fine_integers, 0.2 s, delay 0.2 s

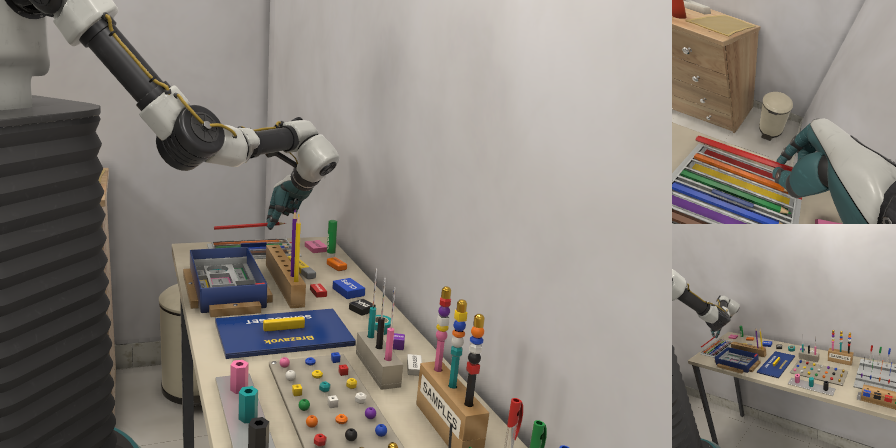R 417 -360 49, -26 26 -93, 75 66 -2, 0, tips 16 38 124, 16 56 125, 7 45 62, -10 42 56, -22 42 51. Base. Camera -801 -1120 494, 86 42 -29, 45 -89 5
41687,-35982,4941,-11536,-25353,-1856,0,1564,3845,12367,1638,5619,12525,672,4537,6244,-1039,4239,5587,-2196,4160,5103,0,0,0

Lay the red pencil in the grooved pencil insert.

41554,-36056,4634,-11500,-25395,-1803,0,1711,4815,12058,1792,4608,12168,669,4542,6240,-1061,4262,5566,-2137,4120,5139,1,1,1
